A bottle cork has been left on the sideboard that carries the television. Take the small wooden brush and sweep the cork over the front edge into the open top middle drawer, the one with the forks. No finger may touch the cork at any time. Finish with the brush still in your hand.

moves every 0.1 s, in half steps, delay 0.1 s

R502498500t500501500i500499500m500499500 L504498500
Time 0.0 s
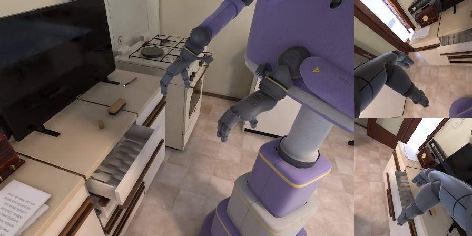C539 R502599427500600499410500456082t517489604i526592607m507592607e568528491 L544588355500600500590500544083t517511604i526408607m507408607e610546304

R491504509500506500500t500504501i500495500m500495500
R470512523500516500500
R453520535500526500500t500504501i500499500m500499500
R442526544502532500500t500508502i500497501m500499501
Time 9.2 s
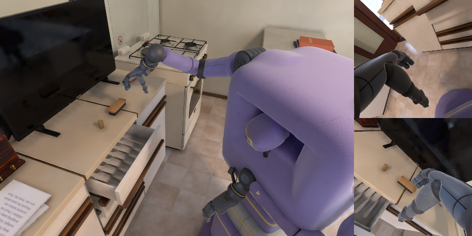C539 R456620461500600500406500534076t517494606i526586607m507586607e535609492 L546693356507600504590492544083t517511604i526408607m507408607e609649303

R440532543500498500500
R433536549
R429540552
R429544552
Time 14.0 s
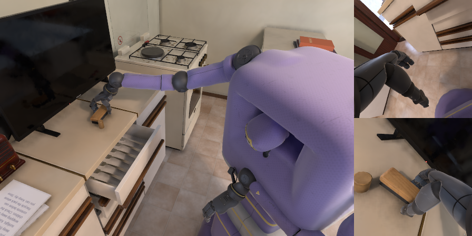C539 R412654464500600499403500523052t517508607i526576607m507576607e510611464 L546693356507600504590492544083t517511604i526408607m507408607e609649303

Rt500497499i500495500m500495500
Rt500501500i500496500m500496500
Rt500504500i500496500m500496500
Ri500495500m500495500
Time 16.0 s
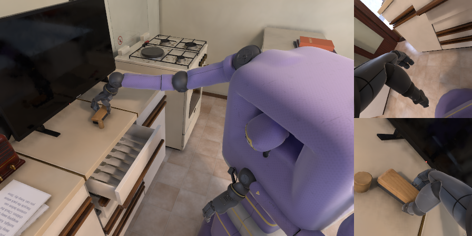C539 R412654464500600499403500523037t517511606i526564606m507564607e510611464 L546693356507600504590492544083t517511604i526408607m507408607e609649303

R502468498497520492500
R502462496495528490500
R504466498493530489500
R506468497493532487500
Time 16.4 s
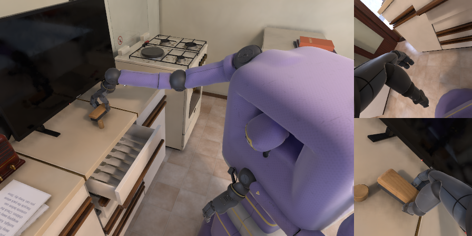C539 R412648464507600495409508540037t517511606i526564606m507564607e506608461 L546693356507600504590492544083t517511604i526408607m507408607e609649303

R507468493493532487500
R509470487493532489500
R510474485493532489500
R514482482495534487500
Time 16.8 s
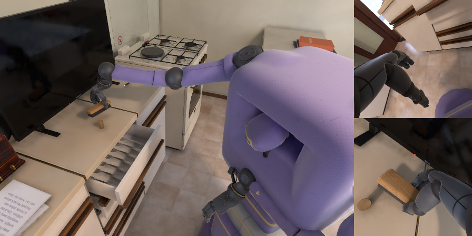C539 R413643462514598486422519559037t517511606i526564606m507564607e502603456 L546693356507600503590492544083t517511604i526408607m507408607e609649303

R516488480495530487500
R513492487497518492500
R508496495498506498500
hold
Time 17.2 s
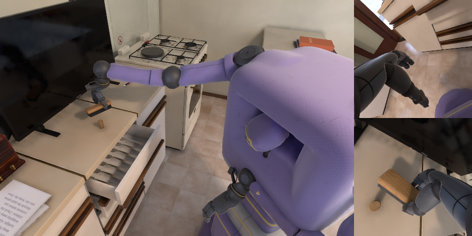C539 R415642459518597481433526569037t517511606i526564606m507564607e499600452 L546693356507600503590492544083t517511604i526408607m507408607e609649303

R504496500
R502500498
R502522498
R504546498498500502500
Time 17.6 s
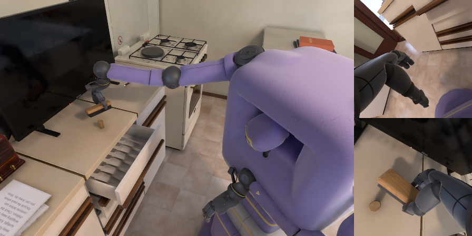C539 R415644459518597481433526569037t517511606i526564606m507564607e499600452 L546693356507600504590492544083t517511604i526408607m507408607e609649303

R513548489
R522536480498498502500
R531518469
R538502464
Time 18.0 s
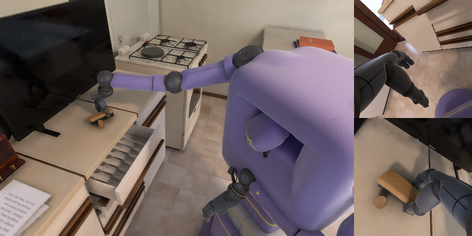C539 R418653455517597480432526568037t517511606i526564606m507564607e503609453 L546693356507600504590492544083t517511604i526408607m507408607e609649303

R540494462
R540496464
R540496464e522526516
R540496462
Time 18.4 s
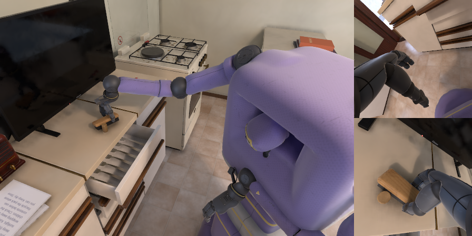C539 R426653447517597480432526568037t517511606i526564606m507564607e509616457 L546693356507600504590492544083t517511604i526408607m507408607e609649303

R540494464500502500500
R538494462
R538496462
R538496462
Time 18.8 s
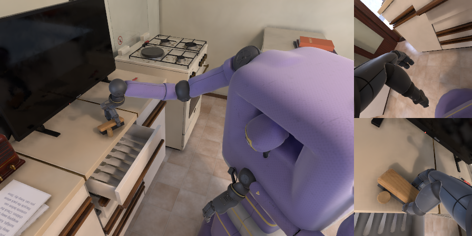C539 R434653439517597480432526569037t517511606i526564606m507564607e513621458 L546693356507600504590492544083t517511604i526408607m507408607e609650303

R540496464
R538494464
R535486466
R531474471t504533490
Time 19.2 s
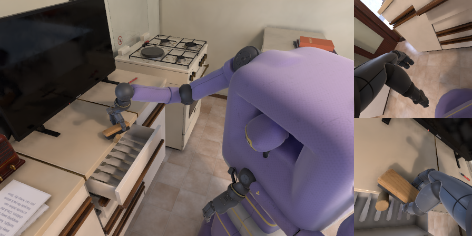C539 R442652431517597480432526569037t517511606i526564606m507564607e516625458 L546693356507600504590492544083t517511604i526408607m507408607e609650303

R522460478
R515456486
R507468493
hold
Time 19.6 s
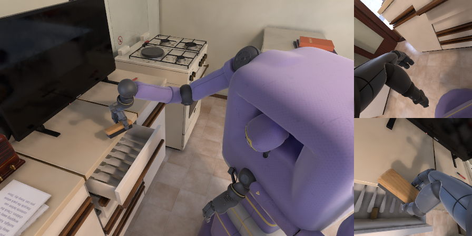C539 R445645428517597480432526569037t517511605i526564606m507564606e515624457 L546693356507600504590492544083t517511604i526408607m507408607e609650303

hold
hold
hold
hold
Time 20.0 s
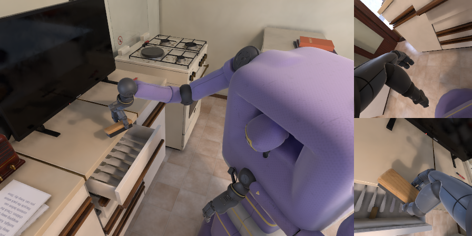C539 R445645428517596480432526569037t517511605i526564606m507564606e515624457 L546693356507600504590492544083t517511604i526408607m507408607e609650303

hold
hold
hold
hold
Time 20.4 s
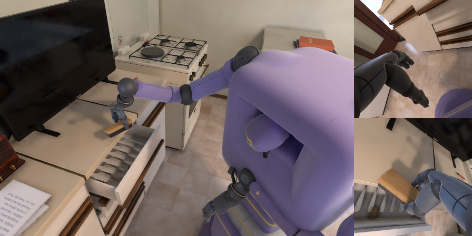C539 R445645428517596480432526569037t517511605i526564606m507564606e515624457 L546693356507600504590492544083t517511604i526408607m507408607e609650303

hold
hold
hold
hold
